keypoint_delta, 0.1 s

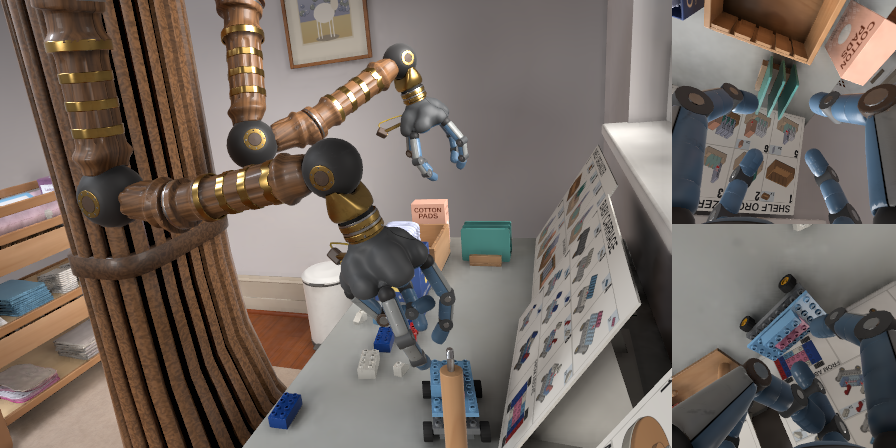R 75 386 648, 34 94 -3, 93 -34 -13, 0, tips 0 34 122, 50 0 179, 0 25 179, -49 0 179. L 244 260 1256, 31 95 2, -66 20 73, 80, tips 0 50 179, 50 0 179, 0 -50 179, -50 0 179. Camera 526, -4 29 96, 99 13 0

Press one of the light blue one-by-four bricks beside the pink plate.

R522491498470506504471511504t500500500i500500501m500499500r500500501 L501500500497500503503498496t500500500i500500500m500500500r500500500
